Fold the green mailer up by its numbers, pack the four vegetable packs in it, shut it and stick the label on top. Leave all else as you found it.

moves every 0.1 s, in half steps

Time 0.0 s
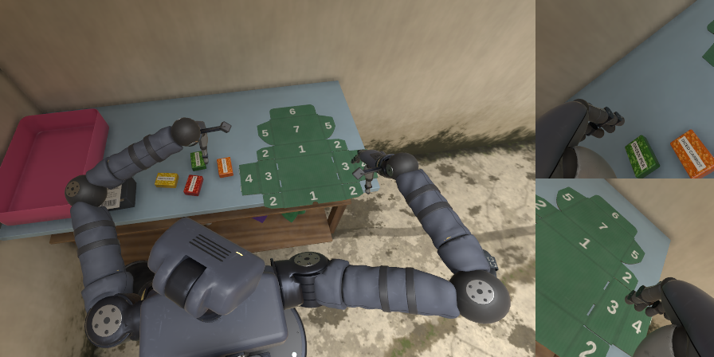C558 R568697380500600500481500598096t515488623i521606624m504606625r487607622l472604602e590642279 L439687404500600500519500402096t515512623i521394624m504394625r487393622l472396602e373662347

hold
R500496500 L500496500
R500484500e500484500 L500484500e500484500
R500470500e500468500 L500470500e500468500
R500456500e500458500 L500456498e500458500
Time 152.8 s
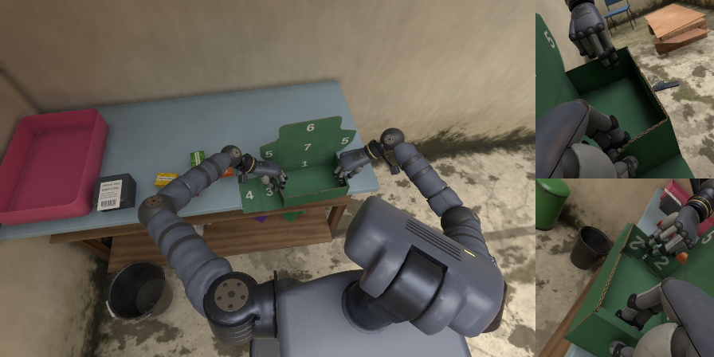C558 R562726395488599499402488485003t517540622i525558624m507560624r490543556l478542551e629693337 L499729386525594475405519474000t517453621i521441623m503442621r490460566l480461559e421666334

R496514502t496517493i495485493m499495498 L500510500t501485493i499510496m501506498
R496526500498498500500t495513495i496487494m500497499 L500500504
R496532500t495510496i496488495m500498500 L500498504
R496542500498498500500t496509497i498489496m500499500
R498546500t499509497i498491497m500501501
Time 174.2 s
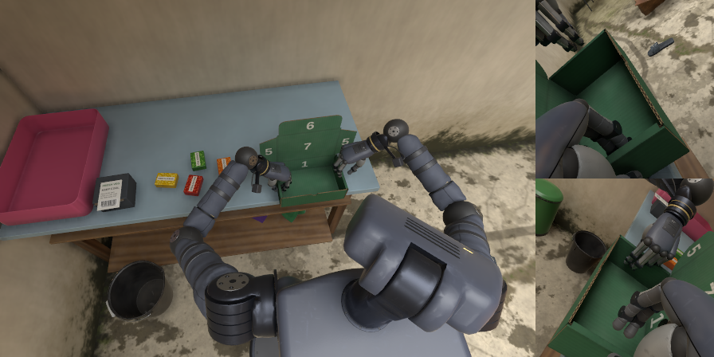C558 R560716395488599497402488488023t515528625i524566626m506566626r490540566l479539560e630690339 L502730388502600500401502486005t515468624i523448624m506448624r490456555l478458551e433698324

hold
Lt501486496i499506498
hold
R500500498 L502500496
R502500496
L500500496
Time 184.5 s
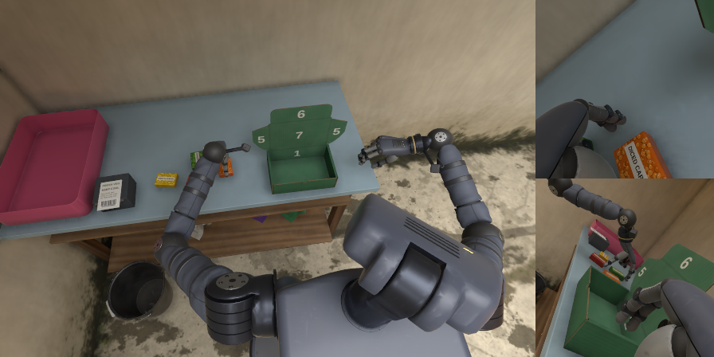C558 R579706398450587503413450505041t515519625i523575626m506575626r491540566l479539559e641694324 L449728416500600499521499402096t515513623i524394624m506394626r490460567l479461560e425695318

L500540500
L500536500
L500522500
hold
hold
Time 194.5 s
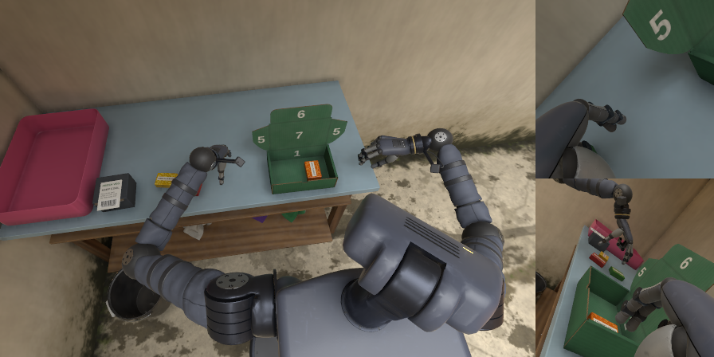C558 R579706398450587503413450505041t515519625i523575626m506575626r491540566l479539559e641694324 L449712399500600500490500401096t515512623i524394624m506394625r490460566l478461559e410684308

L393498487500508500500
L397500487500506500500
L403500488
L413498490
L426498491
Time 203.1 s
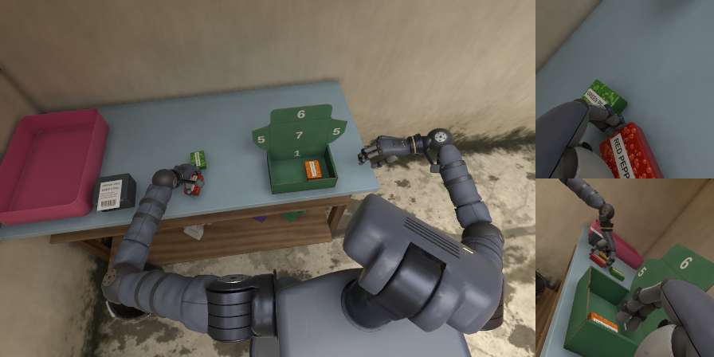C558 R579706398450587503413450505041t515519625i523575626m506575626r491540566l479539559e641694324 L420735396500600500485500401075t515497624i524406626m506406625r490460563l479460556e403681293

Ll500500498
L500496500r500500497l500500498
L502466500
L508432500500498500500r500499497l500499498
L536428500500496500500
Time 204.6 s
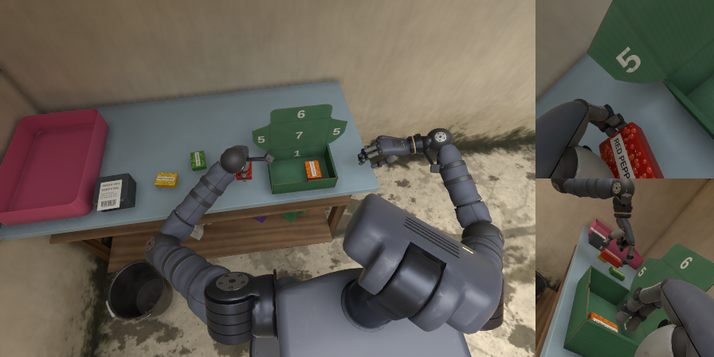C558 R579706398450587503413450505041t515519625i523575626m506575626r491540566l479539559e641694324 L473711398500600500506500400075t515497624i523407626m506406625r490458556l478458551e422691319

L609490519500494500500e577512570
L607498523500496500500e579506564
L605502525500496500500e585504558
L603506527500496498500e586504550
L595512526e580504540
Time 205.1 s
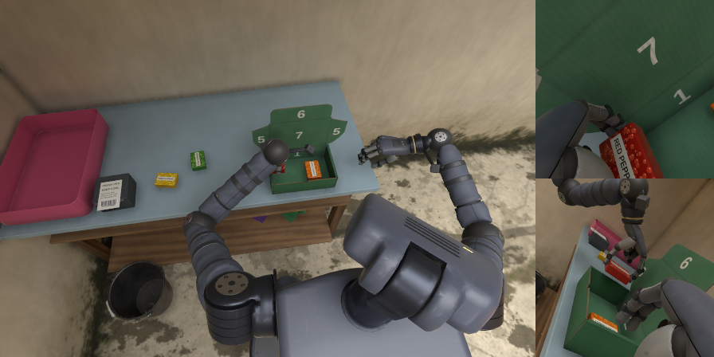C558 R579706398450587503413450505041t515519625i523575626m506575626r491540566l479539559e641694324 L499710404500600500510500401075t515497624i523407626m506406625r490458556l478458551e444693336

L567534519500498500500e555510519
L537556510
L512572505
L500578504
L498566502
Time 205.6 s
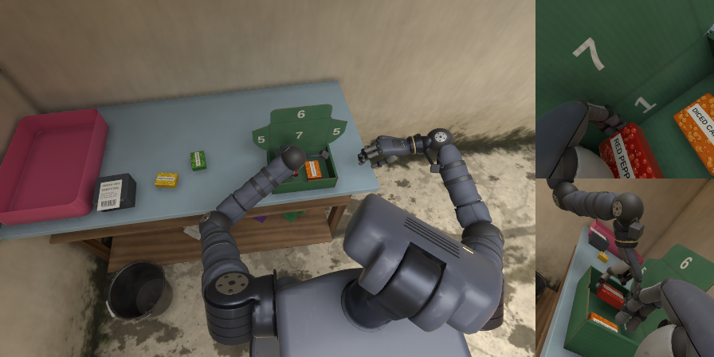C558 R579706398450587503413450505041t515519625i523575626m506575626r491540566l479539559e641694324 L512725408500600499512499401075t515497624i523407626m506406625r490458556l478458551e453698336

L498546500
L500528500
L500520500
L500510500
hold
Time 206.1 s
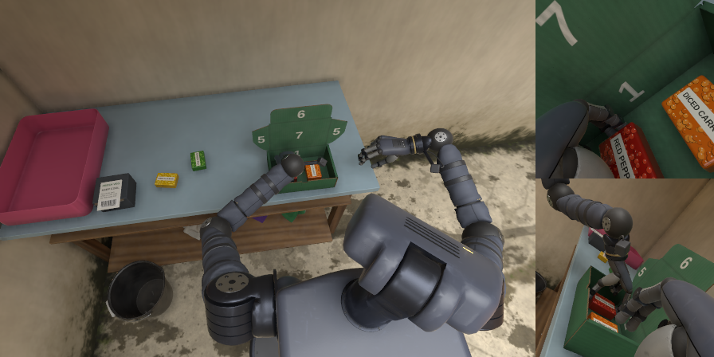C558 R579706398450587503413450505041t515519625i523575626m506575626r491540566l479539559e641694324 L512734408500600499512499401075t515497624i523407626m506406625r490458556l478458551e453701333

hold
L500500498t501487500i500507500m500506500r500499500
Lt500495500i500503500m500502500
Lt500501500i500499500m500499500r500501500
L500498500t500502500i500498500m500498500r500501500
Lt500503500i500497500m500497500
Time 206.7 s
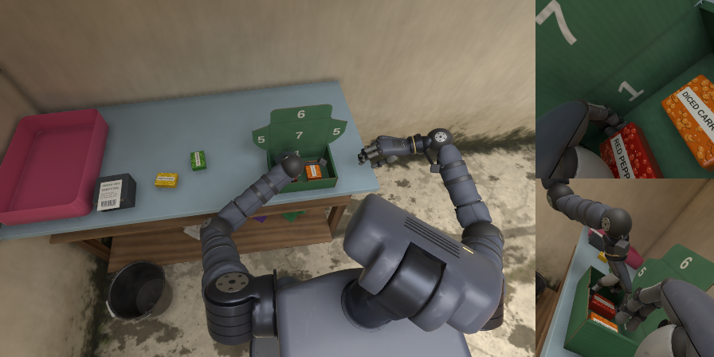C558 R579706398450587503413450505041t515519625i523575626m506575626r491540566l479539559e641694324 L512734408500600500512500401079t515499624i523405625m506405626r490458556l478458551e453701333

Lt500504500i500496500m500496500
Lt500510500i500492500m500492500r500501502l500501501
Li500495500m500494500r500501506l500502505
Lm500497500r500501505l500502504
Ll501501506
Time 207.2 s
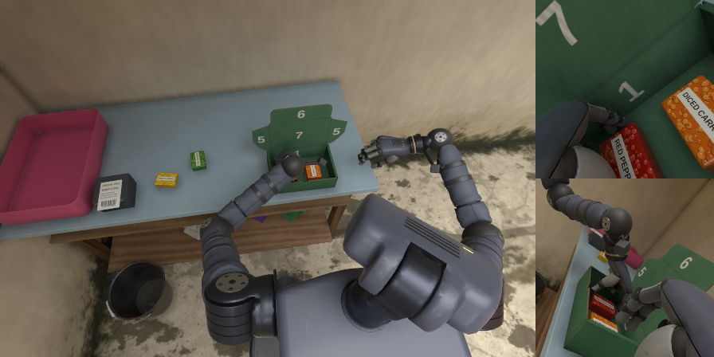C558 R579706398450587503413450505041t515519625i523575626m506575626r491540566l479539559e641694324 L512734408500600500512500401096t515509624i524397625m506397626r490460561l478460554e453701333

Lr500500502
Lr500500502l501500504
L500498500r500500502l500500502
L500486500r500500502
L500470500r500500502
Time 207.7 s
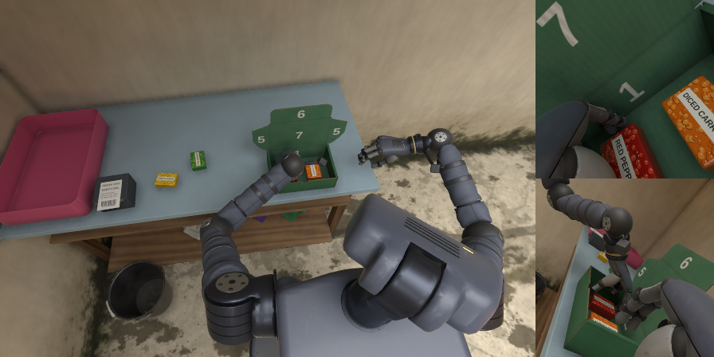C558 R579706398450587503413450505041t515519625i523575626m506575626r491540566l479539559e641694324 L512733408500600499512499401096t515509624i524398625m506397626r490460564l479461559e453701333

L500452500r500500502
L498436498e495474520
L492424492e489470521
L483424487e485474515
L487448489500500500500e488484509
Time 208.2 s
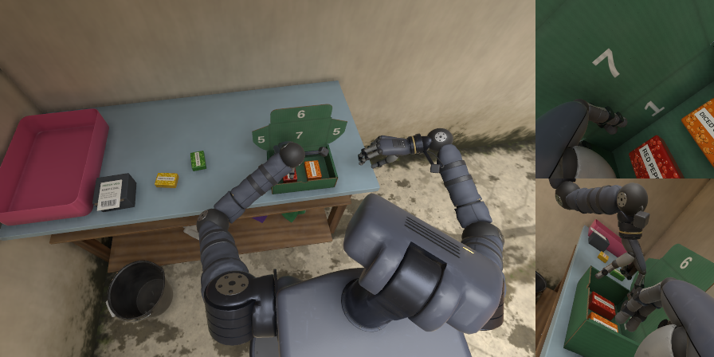C558 R579706398450587503413450505041t515519625i523575626m506575626r491540566l479539559e641694324 L510716406500600500512500401096t515509624i524398625m506397626r490460566l478461559e451695337

hold
hold
hold
L500500500
hold
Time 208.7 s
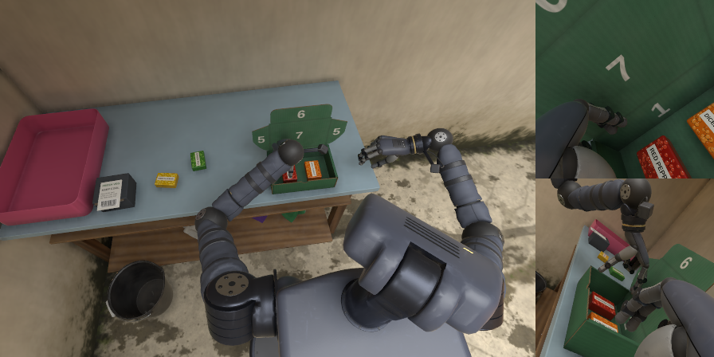C558 R579706398450587503413450505041t515519625i523575626m506575626r491540566l479539559e641694324 L510713406500600500512500401096t515509624i524398625m506397626r490460566l478461559e450694338

L478498495t500503499i500496499m500496500
L435496489500498500500
L401496485500496500500i500497499
L389496481500496500500
L389496485500496500500
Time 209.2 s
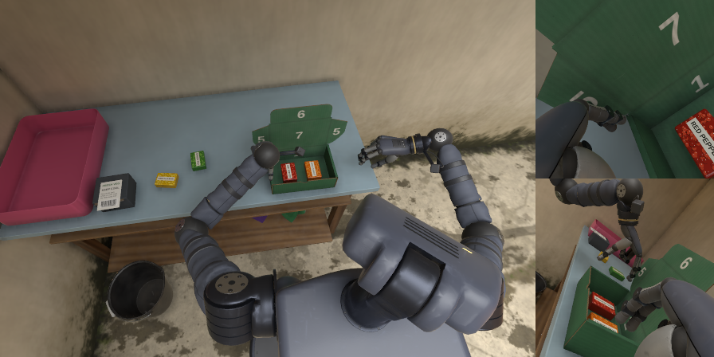C558 R579706398450587503413450505041t515519625i523575626m506575626r491540566l479539559e641694324 L489712402500600500514500401096t515512623i524394624m506394626r490460566l479461559e437694331

L392496493500496500500e426482451
L394498505500496500500e434478457
L395500515500496500500e446478462
L397504525500496500500e459480470
L398506535500496500500e469480477
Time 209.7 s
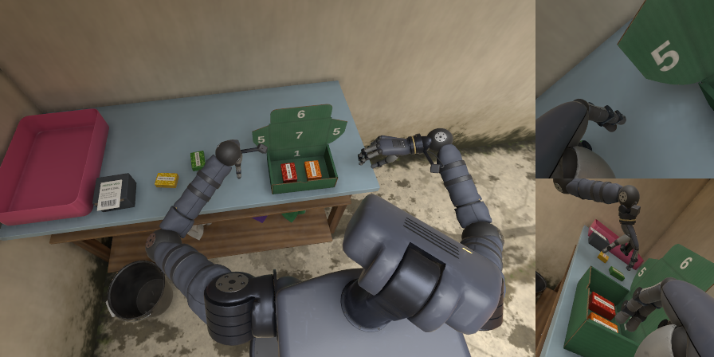C558 R579706397450587503413450505041t515519625i523575626m506575626r491540566l479539559e641694324 L463712405500600500517500401096t515512623i524394624m506394626r490460566l479461559e421689319

L398506543500494500500e477480487
L398506545
L402508545500496502500
L410512540500496502500
L420516536
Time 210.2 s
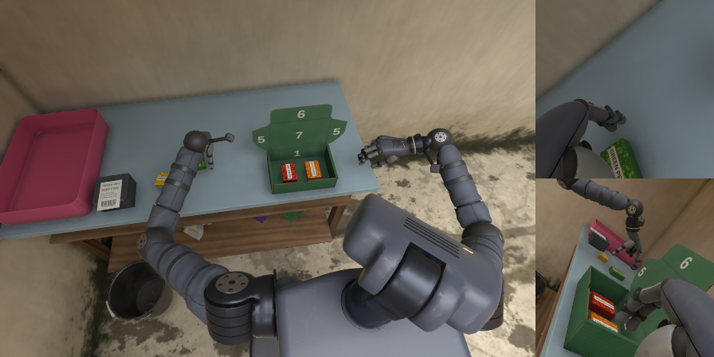C558 R579706398450587503413450505041t515519625i523575626m506575626r491540566l479539559e641694324 L437714417500600499521499402096t515512623i524394624m506394626r490460566l479461559e417684318

L431522531502498500500
L439526527
L445528525
L457524518
L480514509
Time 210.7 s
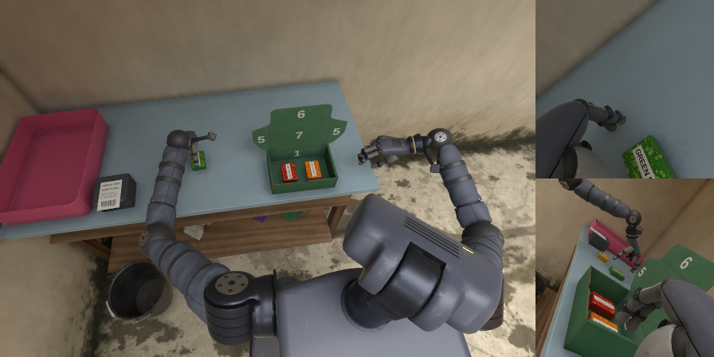C558 R579706398450587503413450505041t515519625i523575626m506575626r491540566l479539559e641694324 L420722424500600500522500402096t515512623i524394624m506394626r490460566l479461559e418683321

hold
L502498500
hold
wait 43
L500502500
L500516500
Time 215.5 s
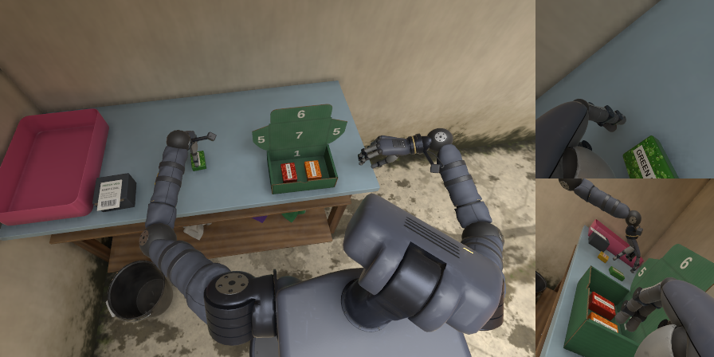C558 R579706398450587503413450505041t515519625i523575626m506575626r491540566l479539559e641694324 L420722424500600500522500402096t515512623i524394624m506394626r490460566l479461559e418684321

L500532500
L500542500
L500542502
L500540500
L500536500
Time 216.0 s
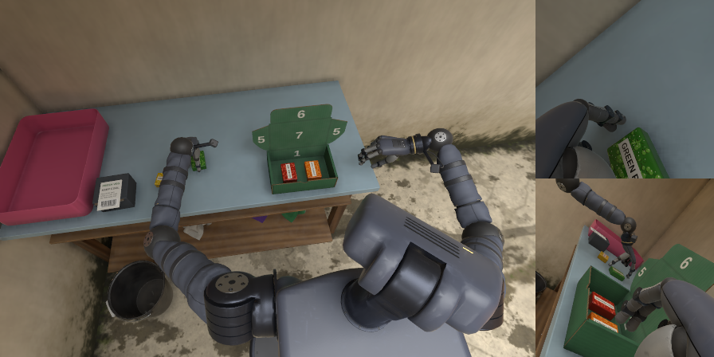C558 R579706398450587503413450505041t515519625i523575626m506575626r491540566l479539559e641694324 L420732424500600500522500402096t515512623i524394624m506394626r490460566l479461559e420687320

L500522500
L500508500
L500500500500498500500
L500500500
hold
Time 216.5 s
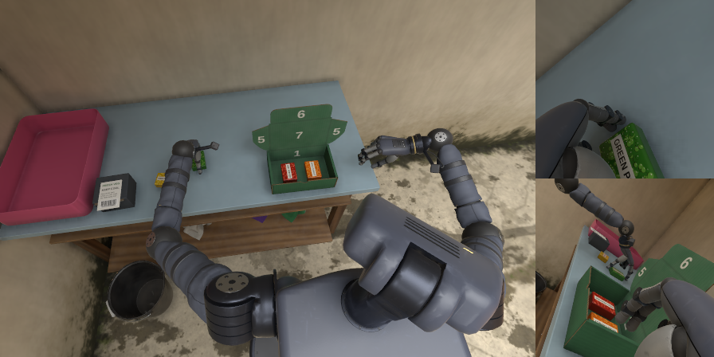C558 R579706398450587503413450505041t515519625i523575626m506575626r491540566l479539559e641694324 L420735425500600500523500403096t515512623i524394624m506394626r490460566l479461559e421688320

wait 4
Lt500490501i500508501m500505499
hold
Li500507501m500505500
Lt500494500i500505500m500506500
Lt500493500i500505500m500506500
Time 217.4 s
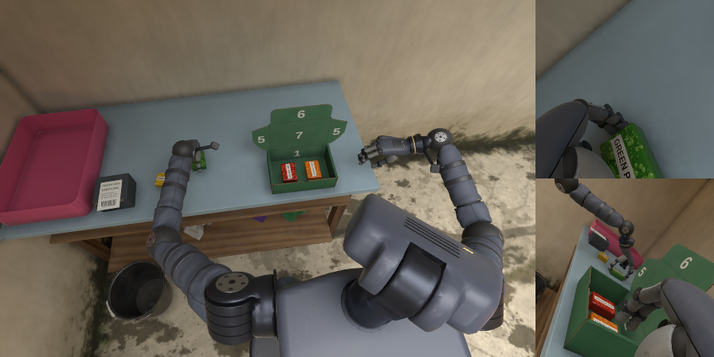C558 R579706398450587503413450505041t515519625i523575626m506575626r491540566l479539559e641694324 L420735425500600500523500403086t515502624i524402625m506399625r490460566l479461559e421688320

Lt500493500i500504500m500505500
Lt500496500i500505500m500506500
Lt500499500i501500500m500506500
Lt500497500i500501500m500501500
Lt500490501i500502501m500501501
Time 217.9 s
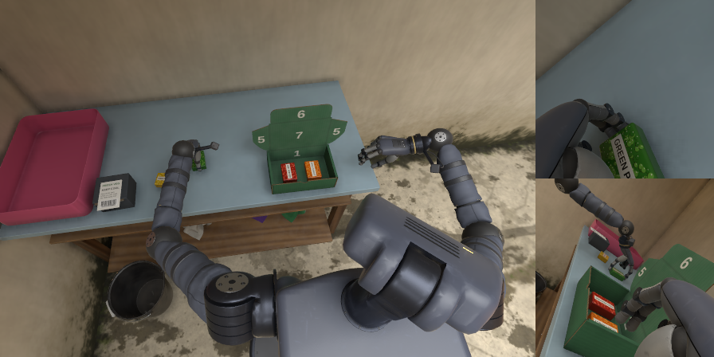C558 R579706398450587503413450505041t515519625i523575626m506575626r491540566l479539559e641694324 L420735425500600500523500403078t515499624i524406625m506407625r490460566l479461559e421688320

Lt500484501i499506501m500503501r500500497l500500498
Lt501481500i499509501m500507500l501500497
Lt501484500m500509500r500500497
Lr500500497l501499498
Lr500500497l500500498
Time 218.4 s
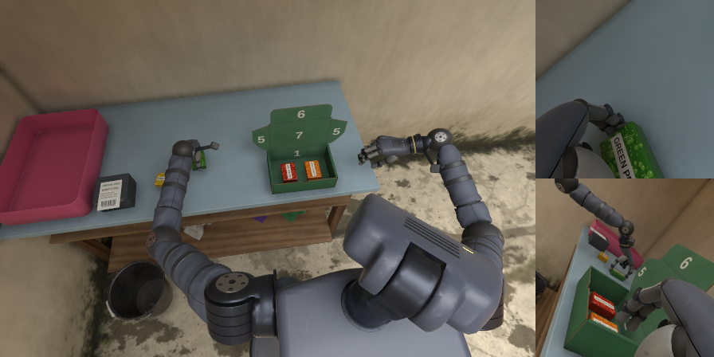C558 R579706398450587503413450505041t515519625i523575626m506575626r491540566l479539559e641694324 L420735425500600500523500403075t515496624i524406626m506405626r490460562l479460556e421688320

Ll500500498
Lr500500497l500500498
L502480498
L504444498r500499497l500499498
L522426491500502500500
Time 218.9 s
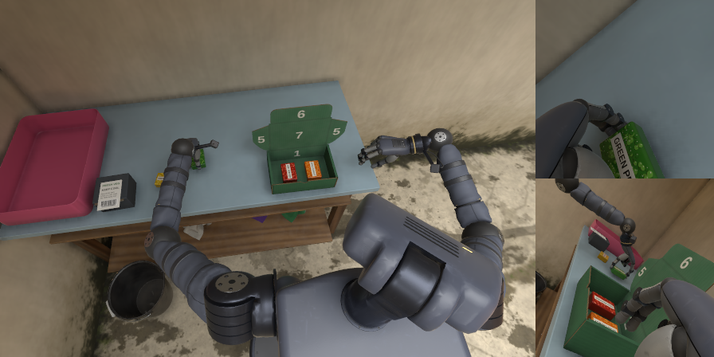C558 R579706398450587503413450505041t515519625i523575626m506575626r491540566l479539559e641694324 L421730424500600500523500403075t515496624i524406626m506405626r490460558l479460553e420687320

L553438476e481486489
L578460462500504500500m500508499r499499499l500499498
L592472456500504500500
L598474453500504500500
L600476453498506500500r500498499
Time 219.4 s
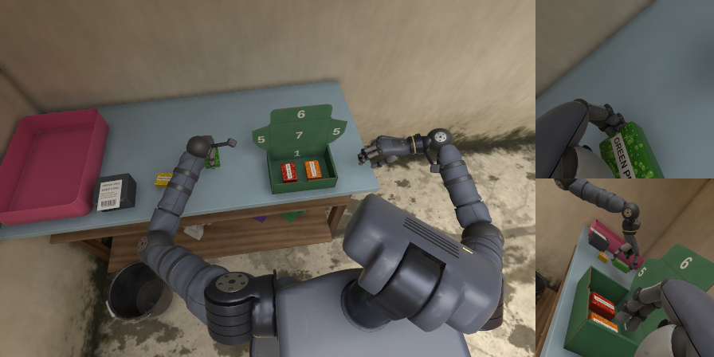C558 R579706398450587503413450505041t515519625i523575626m506575626r491540566l479539559e641694324 L438719416500600501520501402075t515496624i524406626m506405625r490458557l478458551e417686317

L600474455
L600476455498504498500
L600476455500506498500
L598478457500506500500
L601480467
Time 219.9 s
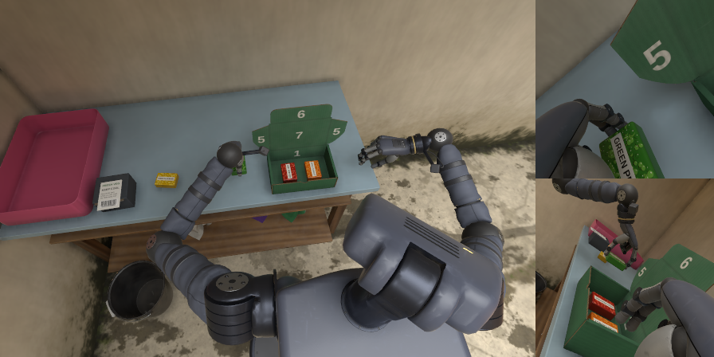C558 R579706398450587503413450505041t515519625i523575626m506575626r491540566l479539559e641694324 L467712403500600501515501401075t515496624i524406626m506406625r490457556l478458551e422690319

L603484479498504500500e548510544
L606490493e558508551
L606496507e571508555
L607498515
L609500521500502500500
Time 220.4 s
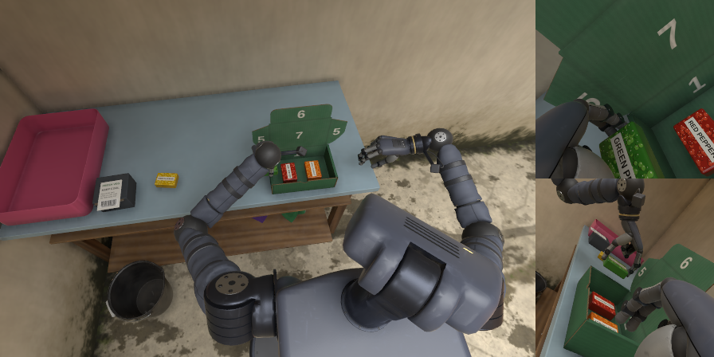C558 R579706398450587503413450505041t515519625i523575626m506575626r491540566l479539559e641694324 L496710401500600500513500401075t515496624i524406626m506406625r490457556l478458551e439693333

L609502521
L609502523
L609502523
L609502521e588486532
L597510520502502498500e577486524
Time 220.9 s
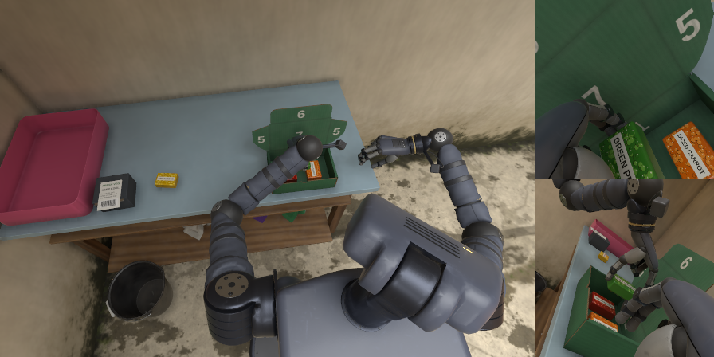C558 R579706398450587503413450505041t515519625i523575626m506575626r491540566l479539559e641694324 L522710407499600499513499401075t515496624i524406626m506406625r490457556l478458551e464691344

L575526517
L547546512
L518566509
L502564504
L498542502
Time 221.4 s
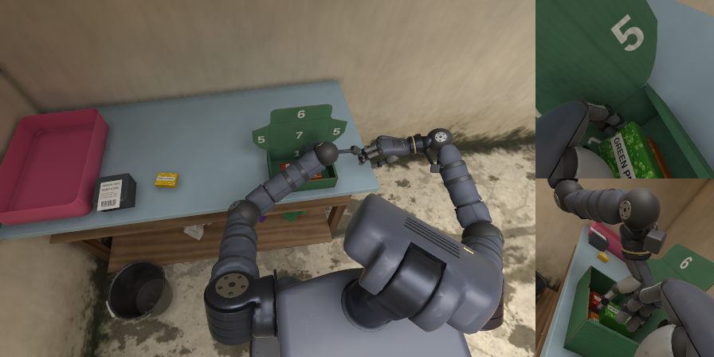C558 R579706398450587503413450505041t515519625i523575626m506575626r491540566l479539559e641694324 L537723411500600500512500401075t515496624i524406626m506406625r490457556l478458551e473694343

L498522500
L498514498
L498510498
L500504500
hold
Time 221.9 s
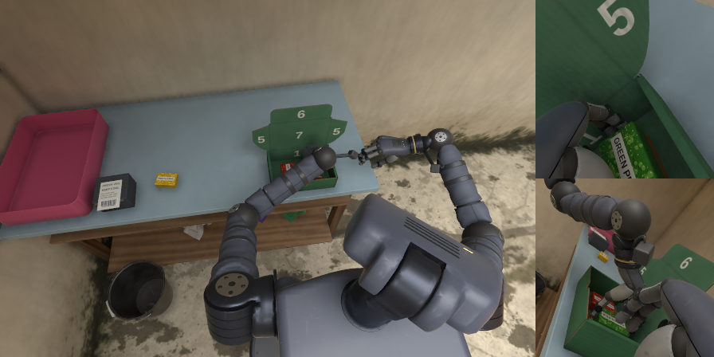C558 R579706398450587503413450505041t515519625i523575626m506575626r491540566l479539559e641694324 L536727411500600500512500401075t515496624i524406625m506406625r490457556l478458551e473696342

hold
hold
L500500500t500492500i500505500m500504500
Lt499500500i500500501m500501500
Lt500501500i500498500m500498500
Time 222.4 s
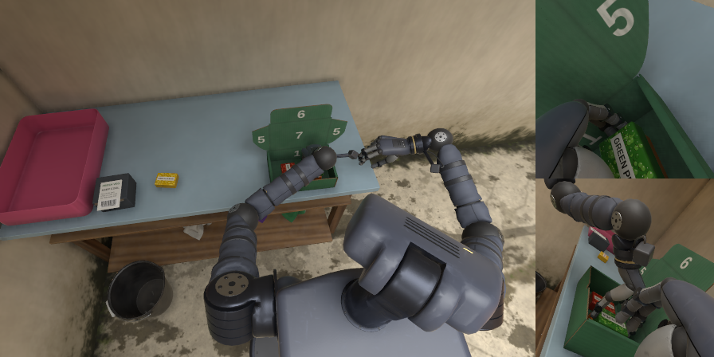C558 R579706398450587503413450505041t515519625i523575626m506575626r491540566l479539559e641694324 L536727411500600500512500401077t515497624i524405626m506405625r490457556l478458551e473696342

L500498500t500502500i500497500m500497500
Lt500503500i500496500m500496500
Lt500510500i500493499m500493500r500501502l500501501
Lt500510500i500495500r500504504l501502505
Lm500497500r500501505l500501504
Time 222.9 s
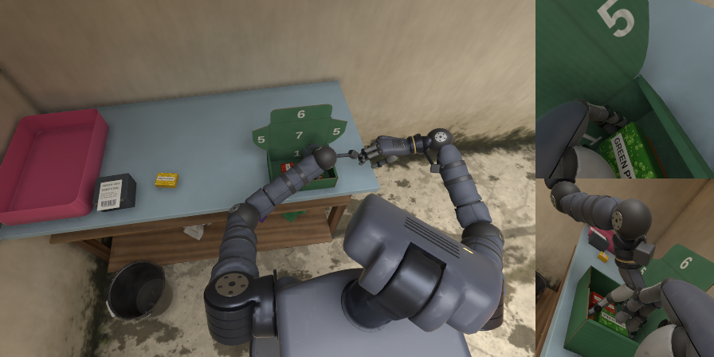C558 R579706398450587503413450505041t515519625i523575626m506575626r491540566l479539559e641694324 L536727411500600500512500401096t515508624i524397625m506397625r490459559l478460553e473696342

Lr500501503l501502504
Lr500499504l500501504
Ll501501504
Lr500499503l500499503
L500492500r500500502l500500502
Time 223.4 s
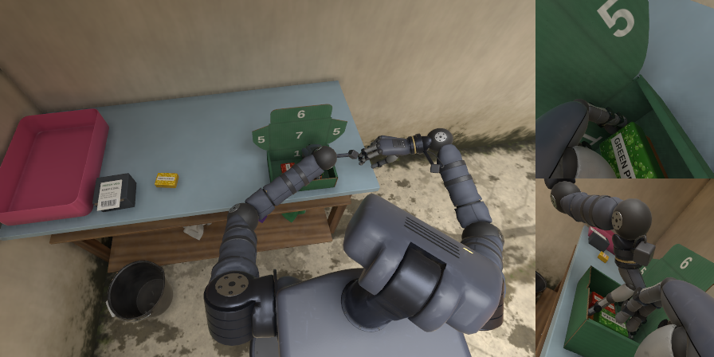C558 R579706398450587503413450505041t515519625i523575626m506575626r491540566l479539559e641694324 L536727411500600500512500401096t515509624i524397625m506397625r490458564l479461559e473696342

L500478500l500500501
L498462498r500501501
L494454494r500501501
L490452490e491480512
L489454488
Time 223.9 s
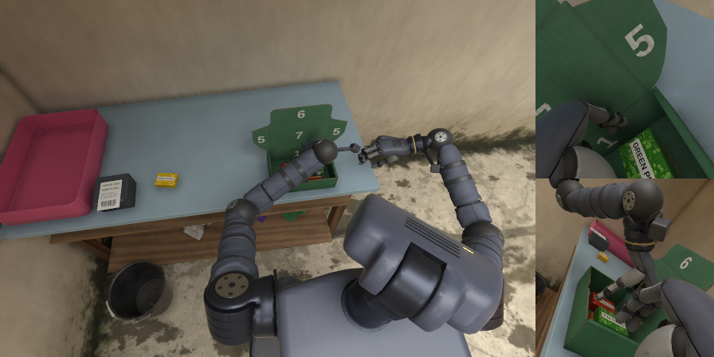C558 R579706398450587503413450505041t515519625i523575626m506575626r491540566l479539559e641694324 L535716410500600500512500401096t515509624i524397625m506397625r490460566l478461559e472693344

L490466492500500502500
L494484496
hold
hold
hold
hold
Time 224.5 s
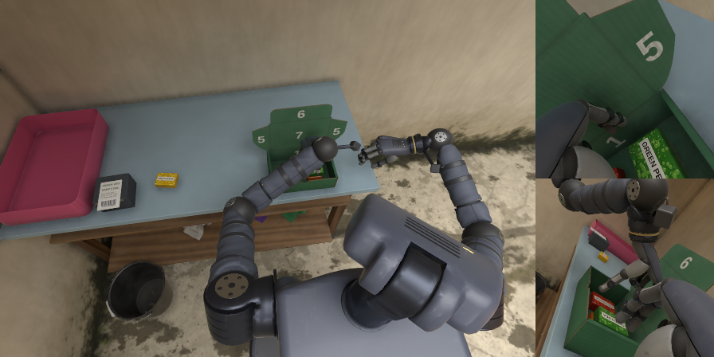C558 R579706398450587503413450505041t515519625i523575626m506575626r491540566l479539559e641694324 L534713409499600500512500401096t515509624i524397625m506397625r490460566l478461559e471691345

L456498492t500497501m500501500
L409496486500502500500t500492502i500503501m500504501r500500499l501500499
L385496483500504498500t500498501i500501500m500501500r500500501l501500500
L385498483t500494501i500503501m500503500r500500499l500500499e400506467
L389496483500504500500t500491501i500504501m500505500r500500497l500500498e402498463
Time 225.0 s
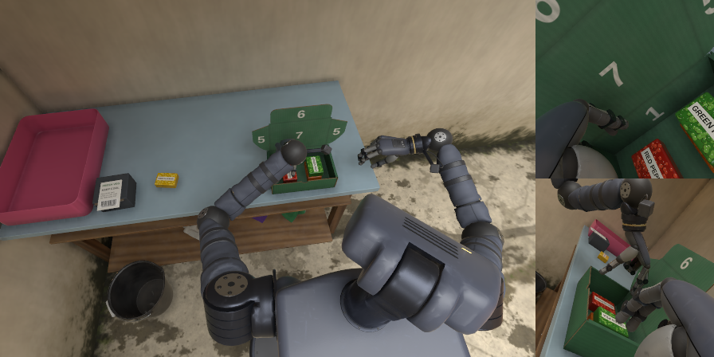C558 R579706397450587503413450505041t515519625i523575626m506575626r491540566l479539559e641694324 L512713406500600500510500400089t515504625i524401626m506400625r490460566l479461559e452694339

L391496483t500487502i500503501m500506500
L391496483498504500500r500500497l501499497
L389498483498504500500t500511498i500495499m500496500r500500503l500500502
L389498485500504500500t500514497i500496498r500500502l500500502
L389500489500504500500
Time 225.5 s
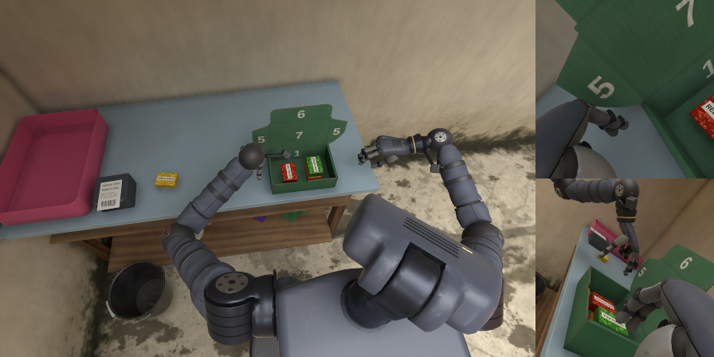C558 R579706398450587503413450505041t515519625i523575626m506575626r491540566l479539559e641694324 L483712401500600500506500400086t515502626i524401627m506401626r490460565l479461558e429692325

L390500493r500500502l500500501
L390502495498504500500e433468443
L390502497500504500500i500497499
L388504499500504500500
L388504501500504500500
